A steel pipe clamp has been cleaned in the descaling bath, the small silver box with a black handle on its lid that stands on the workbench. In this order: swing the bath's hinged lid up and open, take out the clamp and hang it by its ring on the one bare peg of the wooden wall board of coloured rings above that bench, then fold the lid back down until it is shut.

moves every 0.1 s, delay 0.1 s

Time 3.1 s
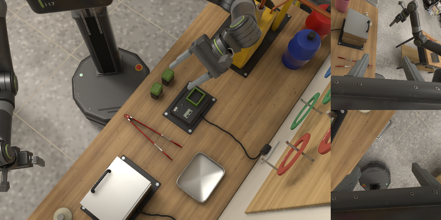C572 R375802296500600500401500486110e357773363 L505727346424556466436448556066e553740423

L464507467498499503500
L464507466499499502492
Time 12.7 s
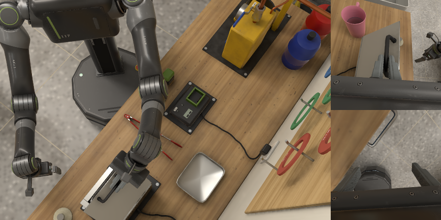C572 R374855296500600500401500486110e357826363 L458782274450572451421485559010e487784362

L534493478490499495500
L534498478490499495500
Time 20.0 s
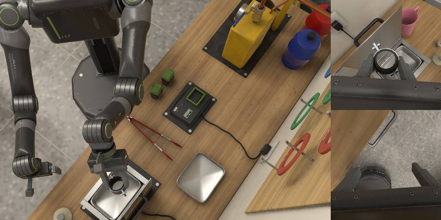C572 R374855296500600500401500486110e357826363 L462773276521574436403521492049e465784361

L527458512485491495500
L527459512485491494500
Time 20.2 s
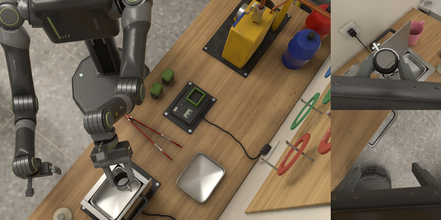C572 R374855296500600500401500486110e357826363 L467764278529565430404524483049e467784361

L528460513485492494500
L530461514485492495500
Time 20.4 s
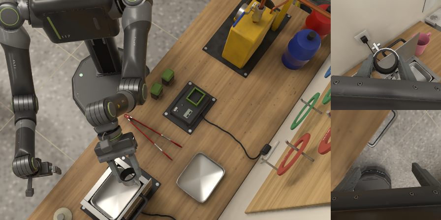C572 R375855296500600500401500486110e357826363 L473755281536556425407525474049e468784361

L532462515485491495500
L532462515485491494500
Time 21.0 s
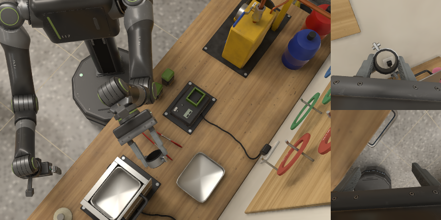C572 R374855296500600500401500486110e357826363 L493730290556523420417522449049e477783361

L535464517485492494500
L536465516485492494500
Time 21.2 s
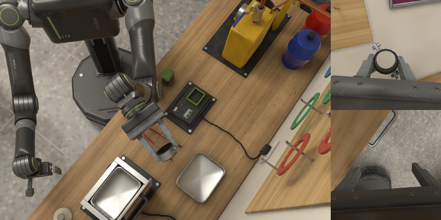C572 R375855296500600500401500486110e357826363 L501722293562511422422520441049e481782361

L537466515485492495500
L537467513485492495500
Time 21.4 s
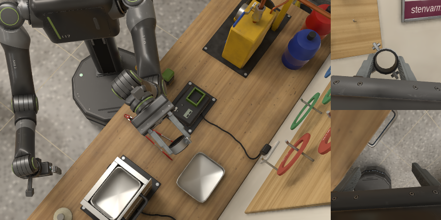C572 R375855296500600500401500486110e357826363 L509714297567500425426516434049e486781362

L538467510485492494500
L537469506485492494500
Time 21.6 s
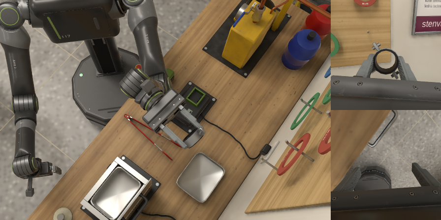C572 R375855296500600500401500486110e357826363 L518707299571489430431511428049e492780363

L533473503487493495500
L526478500490495496500
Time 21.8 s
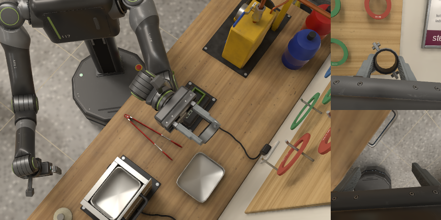C572 R375855296500600500401500486110e357826363 L526700300574478437436505423049e497778364

L514487500494497497500
L504496501
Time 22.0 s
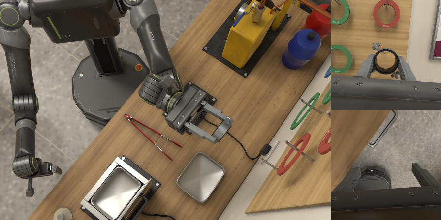C572 R375855296500600500401500486110e357826363 L532695300576471442440501420049e499775365

hold
hold
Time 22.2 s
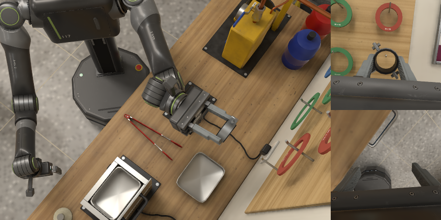C572 R375855296500600500401500486110e357826363 L534694300576469443440500420049e500775365

hold
L499499502
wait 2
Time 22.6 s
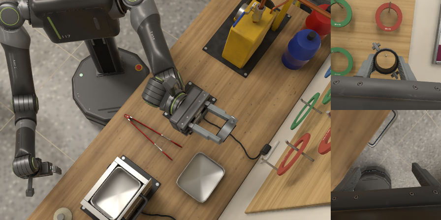C572 R375855296500600500401500486110e357826363 L534694300576469443440500420049e500775365

hold
L507499495
L517500487
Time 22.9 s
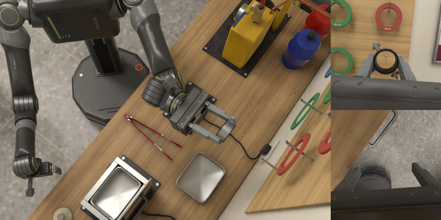C572 R375855296500600500401500486110e357826363 L534694299576469443440500420049e500775365

L525501482
L529502478
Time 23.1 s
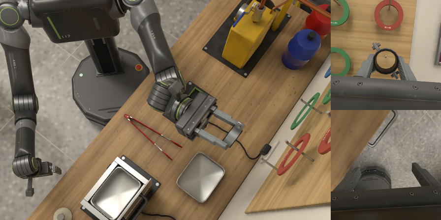C572 R375855296500600500401500486110e357826363 L539695295576469443441500420049e501774365

L532501476
L532500476
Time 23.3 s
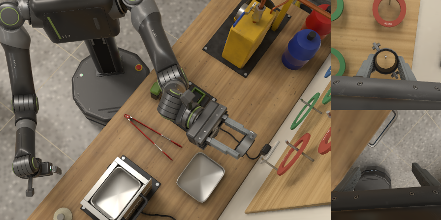C572 R375855296500600500401500486110e357826363 L546695290577469443441500420049e503771366

L529500479
L524500483
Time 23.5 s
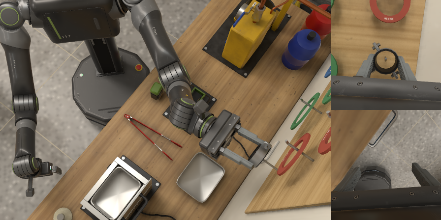C572 R375855296500600500401500486110e357826363 L553696284577469443441500419049e504766366

L515504490
L507508497
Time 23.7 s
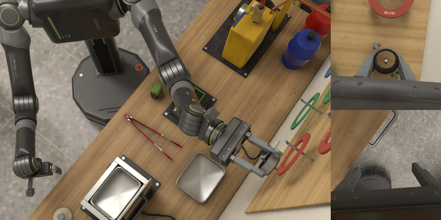C572 R375855296500600500401500486110e357826363 L558696280576469443441500420049e505761367

L502511501
L499511502500500500540
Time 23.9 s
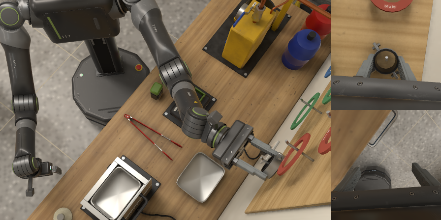C572 R375855296500600500401500486110e357826363 L560698279576469443440500420049e505760367

L498506503499500500540
L498501503499500500540
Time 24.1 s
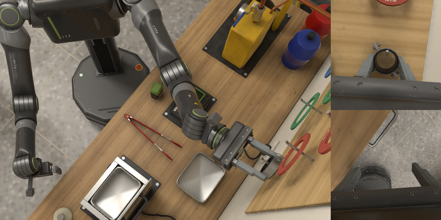C572 R375855296500600500401500486110e357826363 L560701279576469443440500420049e506763367

L499498503500500500540
hold
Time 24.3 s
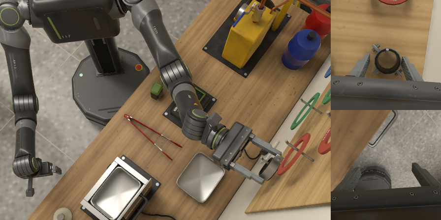C572 R375855296500600500401500486110e357826363 L559701279576469443440500420074e506764367

L499499503
hold
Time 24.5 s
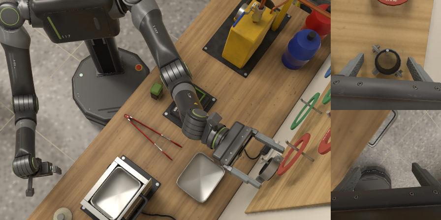C572 R375855296500600500401500486110e357826363 L560701279576469443440500420092e506763367

hold
hold
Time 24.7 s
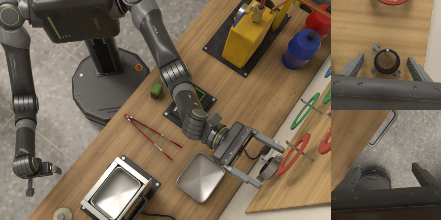C572 R375855296500600500401500486110e357826363 L560701279576469443440500420092e506763367

hold
hold
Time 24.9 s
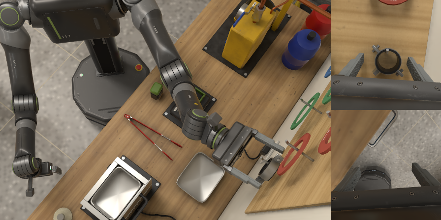C572 R375855296500600500401500486110e357826363 L560701279576469443440500420092e506763367

hold
hold
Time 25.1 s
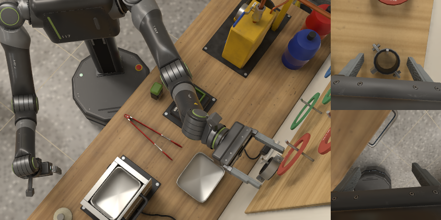C572 R375855296500600500401500486110e357826363 L560701279576469443440500420092e506763367

hold
hold
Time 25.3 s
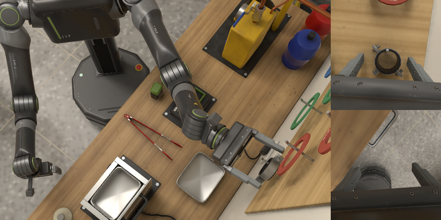C572 R375855296500600500401500486110e357826363 L560701279576469443440500420092e506763367

hold
hold
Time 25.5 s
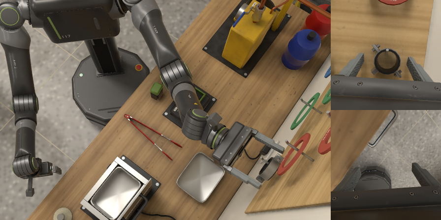C572 R375855296500600500401500486110e357826363 L560701279576469443440500420092e506763367

L487499512
L475499521
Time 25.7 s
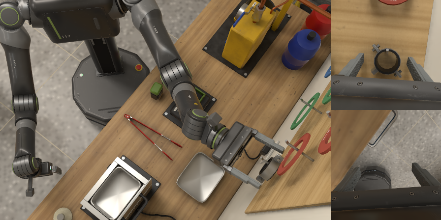C572 R375855296500600500401500486110e357826363 L559701280576469443440500420092e506763367

L468500524501502500500
L465500524504504500500
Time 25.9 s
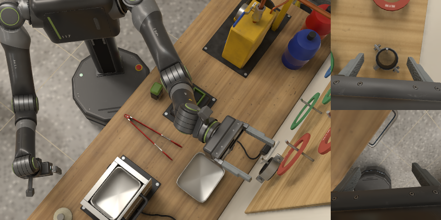C572 R375855296500600500401500486110e357826363 L553701284576469442440500420092e506769367

L465503517507508501500
L466506509510512501495
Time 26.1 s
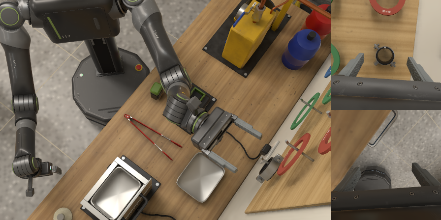C572 R375855296500600500401500486110e357826363 L545701289573472438436503423092e506774367

L467508502512514501500
L467510498512514501500
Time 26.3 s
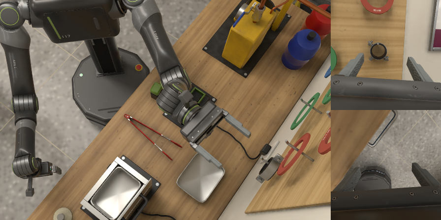C572 R375855296500600500401500486110e357826363 L537703290567478429429509430092e506777367

L466511495512514501500
L466512492512514502495
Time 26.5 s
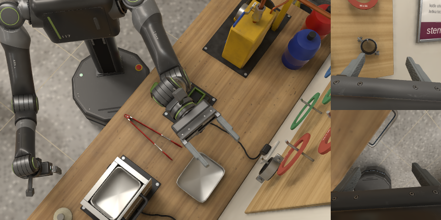C572 R375855296500600500401500486110e357826363 L530706289559486421422514439087e505777367

L467512490511514502500
L467514489511515501495
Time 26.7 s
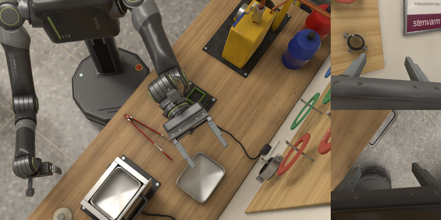C572 R375855296500600500401500486110e357826363 L523709286550494414416518449083e504777367

L468515487512515501500
L470516486512514502495
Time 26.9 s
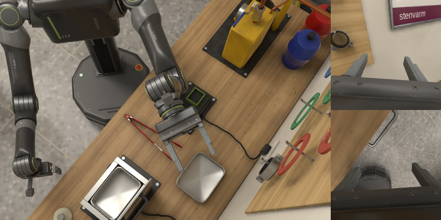C572 R375855296500600500401500486110e357826363 L516712283540502408410521461078e503776366

L470517485511514502500
L470519485511515501495
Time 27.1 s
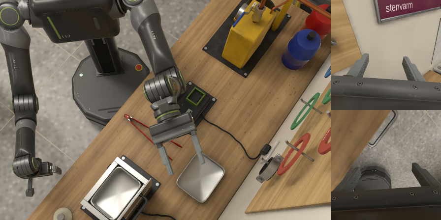C572 R375855296500600500401500486110e357826363 L509716280530511405407523473073e501775365

L472520484511515501500
L473522484512515501495
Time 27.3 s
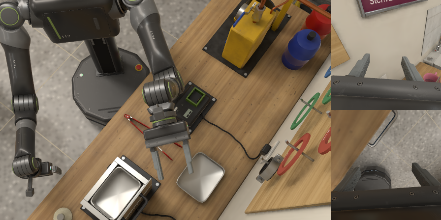C572 R375855296500600500401500486110e357826363 L503721276519519404404524486068e500773365

L474524484512515501500
L475524484511515501495
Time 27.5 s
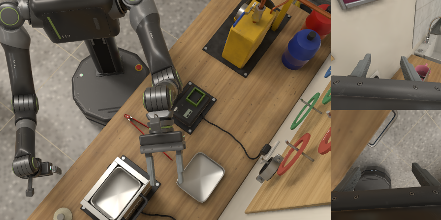C572 R375855296500600500401500486110e357826363 L497726272508528404403524499063e498772364

L476527484511514501500
L478529485511514501495
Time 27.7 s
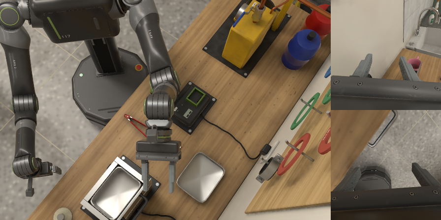C572 R375855296500600500401500486110e357826363 L492732268497536407403523512058e497770364

L480531487511515501500
L482534488511515501495
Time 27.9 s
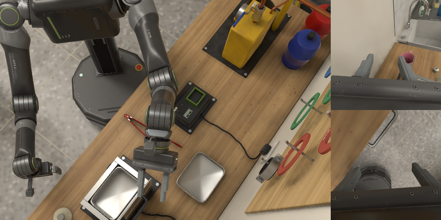C572 R375855296500600500401500486110e357826363 L487739264487544411405520524053e495768363

L484536490511514501500
L487538493511514501495
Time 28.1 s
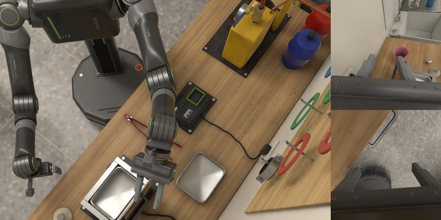C572 R375855296500600500401500486110e357826363 L483747261477552418408517536048e494766363

L490538497510514501500
L493538500509513501495
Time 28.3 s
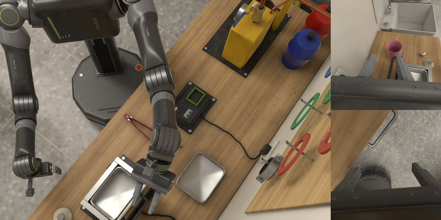C572 R375855296500600500401500486110e357826363 L480755259468558425413513547043e492763363

L495537503507510500500
L497535505504506500495
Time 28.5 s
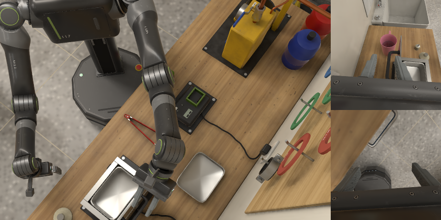C572 R375855296500600500401500486110e357826363 L479764258460562433418509556038e491759363

L499530505
L500523504501501500495
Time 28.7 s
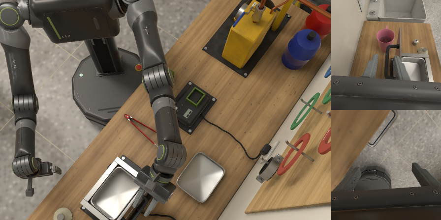C572 R375855296500600500401500486110e357826363 L479771258458564436420507559033e491761362

L500519504
L499516504500500500495
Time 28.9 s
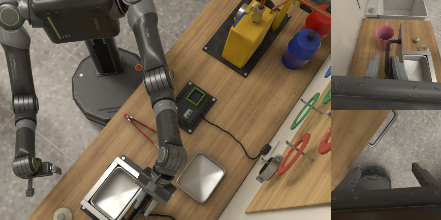C572 R375855296500600500401500486110e357826363 L479776258458564436420507560028e492765362

L499511504
L499503504
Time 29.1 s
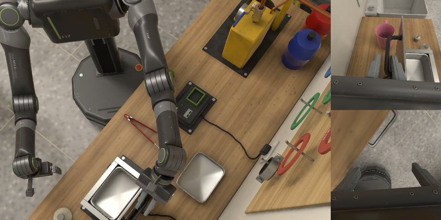C572 R375855296500600500401500486110e357826363 L479780258458564436420507560023e492769362

hold
L499501504500500500495
